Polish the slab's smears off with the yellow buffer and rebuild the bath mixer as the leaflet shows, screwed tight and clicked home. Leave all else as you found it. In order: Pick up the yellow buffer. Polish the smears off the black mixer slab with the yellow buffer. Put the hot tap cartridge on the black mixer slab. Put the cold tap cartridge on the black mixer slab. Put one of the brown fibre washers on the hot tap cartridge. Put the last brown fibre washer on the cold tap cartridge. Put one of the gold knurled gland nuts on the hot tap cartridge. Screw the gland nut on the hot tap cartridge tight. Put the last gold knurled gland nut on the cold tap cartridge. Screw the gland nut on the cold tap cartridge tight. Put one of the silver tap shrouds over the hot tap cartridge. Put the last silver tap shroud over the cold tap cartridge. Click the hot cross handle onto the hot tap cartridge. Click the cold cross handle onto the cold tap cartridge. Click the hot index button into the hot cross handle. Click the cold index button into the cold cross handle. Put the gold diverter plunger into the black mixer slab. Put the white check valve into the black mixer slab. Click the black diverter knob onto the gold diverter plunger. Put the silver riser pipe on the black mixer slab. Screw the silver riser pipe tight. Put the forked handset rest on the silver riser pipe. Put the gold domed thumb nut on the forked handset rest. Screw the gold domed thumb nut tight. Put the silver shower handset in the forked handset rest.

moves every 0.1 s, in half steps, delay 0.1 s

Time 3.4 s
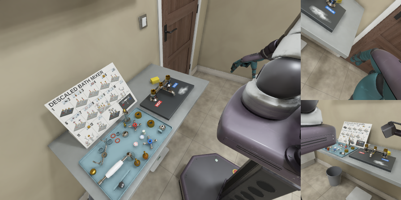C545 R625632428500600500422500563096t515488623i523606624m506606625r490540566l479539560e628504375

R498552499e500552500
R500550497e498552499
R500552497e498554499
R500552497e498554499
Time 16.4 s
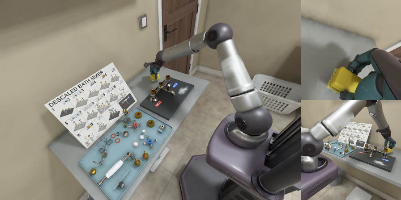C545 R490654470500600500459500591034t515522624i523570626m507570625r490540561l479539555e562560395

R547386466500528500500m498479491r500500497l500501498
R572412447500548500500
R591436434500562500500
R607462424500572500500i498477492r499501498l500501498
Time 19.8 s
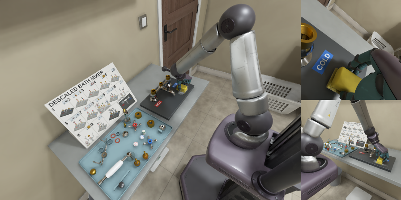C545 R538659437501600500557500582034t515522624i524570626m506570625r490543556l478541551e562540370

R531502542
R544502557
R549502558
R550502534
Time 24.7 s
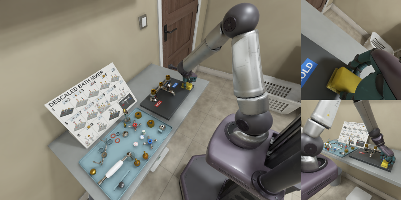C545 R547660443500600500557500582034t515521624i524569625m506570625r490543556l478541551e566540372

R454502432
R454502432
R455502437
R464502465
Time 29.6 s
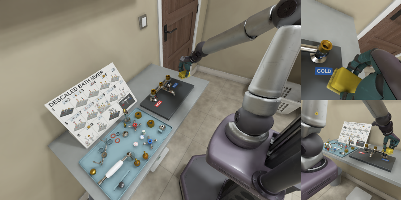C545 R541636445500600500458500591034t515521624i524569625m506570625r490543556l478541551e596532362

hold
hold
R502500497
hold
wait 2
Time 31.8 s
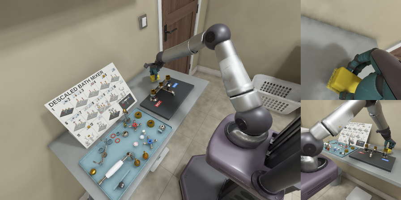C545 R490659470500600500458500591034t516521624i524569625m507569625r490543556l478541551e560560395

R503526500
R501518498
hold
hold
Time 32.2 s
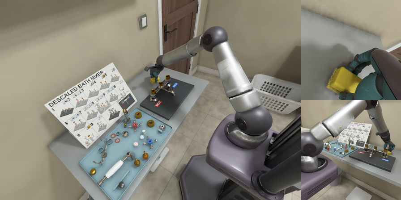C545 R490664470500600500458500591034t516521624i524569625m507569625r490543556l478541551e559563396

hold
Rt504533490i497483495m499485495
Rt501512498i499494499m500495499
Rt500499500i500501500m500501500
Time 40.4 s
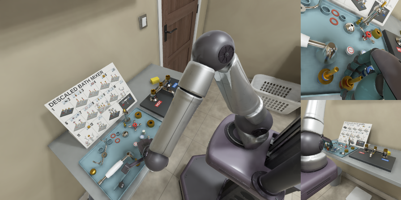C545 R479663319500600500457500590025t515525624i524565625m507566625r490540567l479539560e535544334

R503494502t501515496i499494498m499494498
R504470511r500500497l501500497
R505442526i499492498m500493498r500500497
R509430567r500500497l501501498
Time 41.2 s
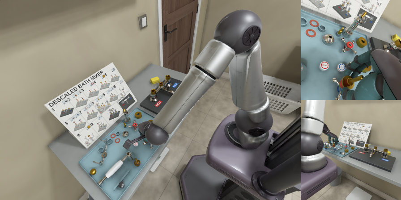C545 R481650338500600500457500590022t515528624i524564625m507566625r490540559l479540554e549536339

R518454656
R520454657
R520454657m499493497r499501499l500501499
R518454656e544492524
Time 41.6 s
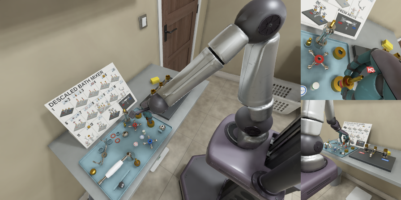C545 R484643364500600500457500590022t515528624i524564625m507566625r490541557l479541552e562531344

R518454656
R519454659r500502499
R517454657
R518454656
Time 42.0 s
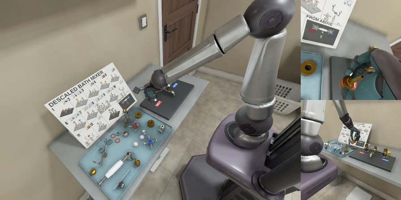C545 R486636391500600500457500590022t515528624i524564625m506565625r490542556l478541551e568530348

R517460648
R516488613
R510516571
R505526532
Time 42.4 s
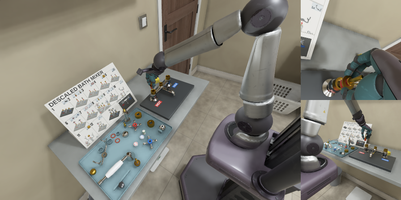C545 R488631414500600500457500590022t515528624i524564625m506565625r490543556l478541551e569531354

hold
hold
hold
R503498500
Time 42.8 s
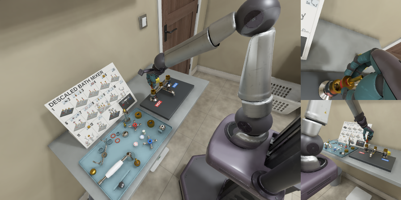C545 R489634416500600500457500590022t515528624i524564625m506565625r490543556l478541551e568533357

hold
R503508500
R503528502
R503540502
R503538502
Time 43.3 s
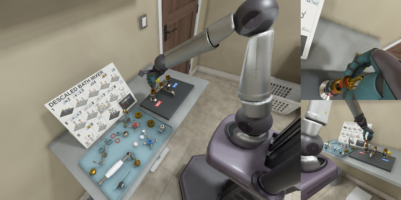C545 R489637417500600500457500590022t515528624i524564625m506565625r490543556l478541551e567533357

R501526498
hold
hold
hold
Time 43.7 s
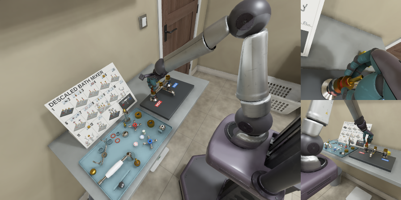C545 R489641417500600500457500590022t515528624i524564625m506565625r490543556l478541551e564534359

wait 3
R501500498
hold
hold
Rt500509498i499496499m500495498
Rt500503500i500499500m500498500
Rt500499500i500501500m500501500
Rt500497500i500503500m500503500
Rt500497500i500503500m500503500
R503500500
Ri500502500m500502500r500499501l500499501
Rt500499500i500502500r500500503l500499504
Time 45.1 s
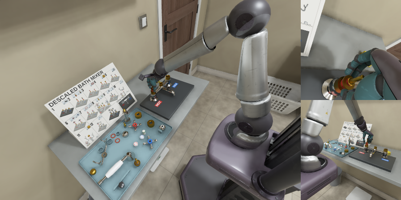C545 R489641417500600500457500590029t515525624i524568625m506569625r490543556l478541551e564534359

R503496500t500499500r500499504l500499503
R504482498i500502500r500497504l501499506
R504468498t500499500m501501500r500498505l501499504
R504468498r500500504l501499504
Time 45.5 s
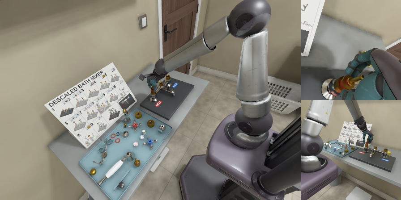C545 R489641417500600500457500590032t515524624i524570625m506570625r490541560l478540555e564534359

R503480500r500501503
Rr500500502
Ri499500500
Rr500499501
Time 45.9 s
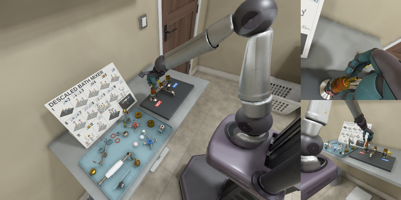C545 R489637416500600500457500590033t515523624i524571625m507571625r490541565l479539559e566533357

Rt500505500i500495500m500494500r500500501
Rt500501500i500499500m500499500
Rt501506499i500498500m500497499r500500499l500500499
Rt500504500i500496500m500495500r500500501l500500501
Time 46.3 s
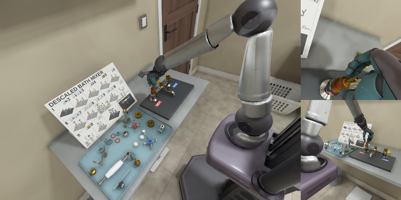C545 R489637416500600500457500590028t515526624i524569625m507568625r490540566l479539559e566533357

Rt500503500m500496500r500500501l500500501
Rt500502500i500495500m500496500r500500501
Rt500503500i500495500m500496500
Rl500500499
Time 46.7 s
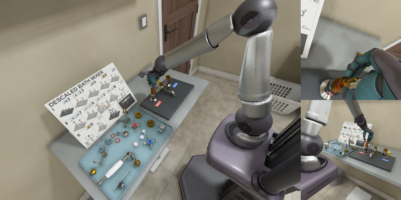C545 R489637416500600500457500590019t515530624i524563625m507563625r490540566l479539560e566533357

Rt500503500
Ri500498499m500498499r500500499
Rt500507498i499495499m499496499r500500497l501501498
Rt500501500i500499500m500499500r499500500l501500500
Rt500505499i500498500m500498500r500500499l500500499
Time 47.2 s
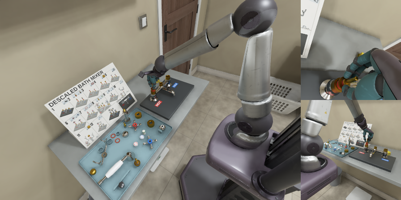C545 R489637416500600500457500590010t515534624i524559625m506559624r490540565l479539559e566533357

Rt500497501i500503501m500502501r500500501l500500501
R501500498m500503501r500500501l500500501
R501508498
R503516500m500501500
R503522500e492508514
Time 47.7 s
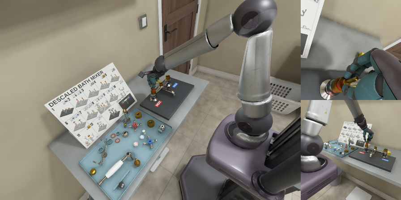C545 R489637416500600500457500590012t515534624i523560626m506561625r490540566l479539559e566533358

R503524500
R504526498m500499500
R506530495
R505532494i501500500
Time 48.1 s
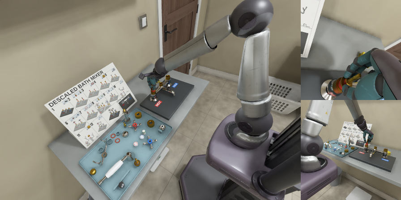C545 R489640417500600501457499590012t515534624i523560625m506561625r490540566l479539560e565534359

R507534491i500499500m500499500
R507538491t500505499i500496499m500497499r500500499l500500499
R509540489t501510497i499494498m500495498r500500497l501500497
Rt501513496i499493498m500494498
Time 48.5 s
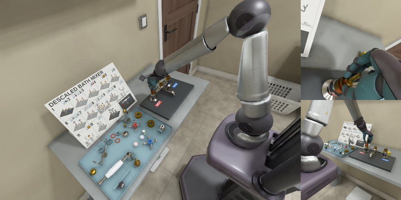C545 R489642417499600502457498590012t516534624i524560625m506561625r490540566l478539559e563534359

Rr500500497l501501497
Rr500500497l501500497
Rl500500498
Rr500500497l500500498
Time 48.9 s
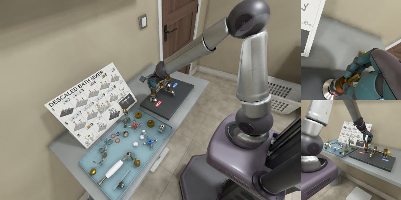C545 R489643416498600502457497590010t516536623i524561625m506561624r490540562l479540556e563535359

hold
R506506495r500501497l500501498
R504462498
R500420487t500505499i499496499m500497499r500500499
R493382464498498499500t500498501i500501500m500499500r500499501l500499501
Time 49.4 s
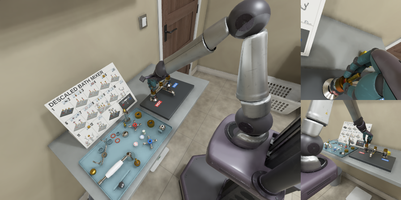C545 R489642416499600501457499590007t516538623i524560625m507561625r490541558l478540553e564534359

R489396426498494499500t500492501i501507501m500504500
R481442387498486499500t500491501i500507501m500505500r500500501
R478490362498482499500t499485501i500513500m500512500r500500503l500500502
R476516352500480500500t499487501m500510501r500500503l501500504
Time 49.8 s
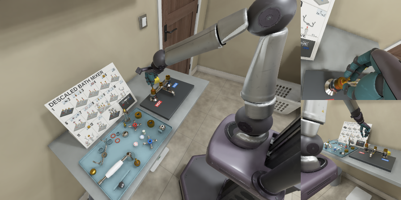C545 R487626406500600500454500589013t516535623i524563625m506562624r490540559l478539553e572530350

R475524349500482500500t499490501m500507501
R477526348500482500500r500500502l501500504
R477524353499478502500t500497500r500500502l500500502
R478524362499472502500m500501500r500500502l500500502e493500492
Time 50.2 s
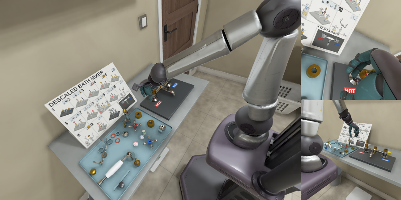C545 R482629381500600501445500583037t515522624i524573625m507573625r490540562l479539558e573529344

R483522375500458500500r500500502
R483520388498442499500
R484518397498428499500r500501501
R486516401497422500500r500501501
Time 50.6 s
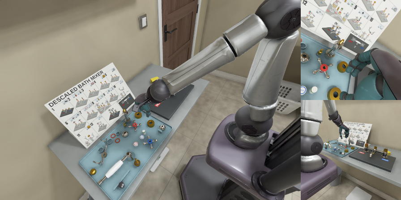C545 R479633359500600501428500569039t515520624i524573625m507574625r490539565l479539560e572529342

R485516402499420502500
R485516402499420502500
R485516402499420502500
R485516402500420500500
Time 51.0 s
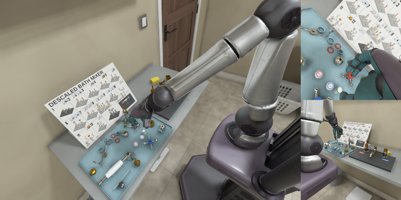C545 R476636341500600500404500529039t515520624i524573625m507574625r490540566l479539560e571529344

R485516402500420500500e457532591
R485516402499420502500e444548611
R486514408497422500500
R487514416497424500500
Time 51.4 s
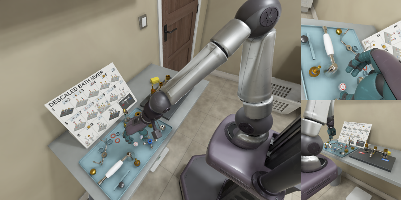C545 R473639325501600501402501483039t515520624i524573625m507574625r490540566l479539560e565533357

R490522431499430502500
R494538452499440502500
R498540473499456502500
R501528488
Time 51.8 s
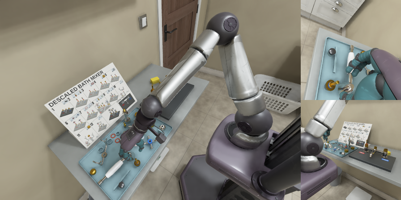C545 R470643312500600501417501444039t515520624i524573625m507574625r490540566l479539560e553547376

R502512497
hold
hold
R502500501500500500500
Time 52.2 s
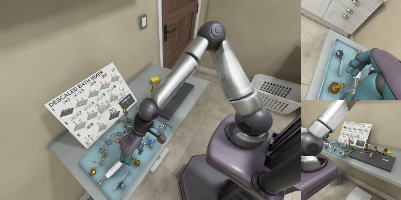C545 R470647310500600500423500436039t515520624i524573625m507574625r490540566l479539560e549553381

R503504502
R503526502
R505550504
R505570504
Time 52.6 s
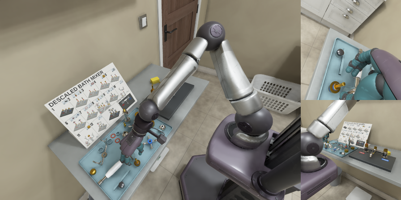C545 R470649311500600500423500436039t515520624i524573625m507574625r490540566l479539560e548553381

R504574501
R504562501
R504544501
R503524502
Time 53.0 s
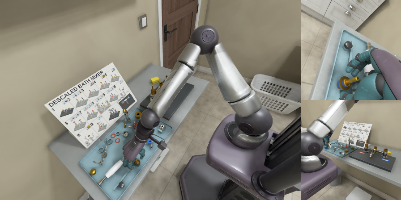C545 R470661311500600500424500436039t515520624i524573625m507574625r490540566l479539560e542555378

hold
R503502500
hold
hold
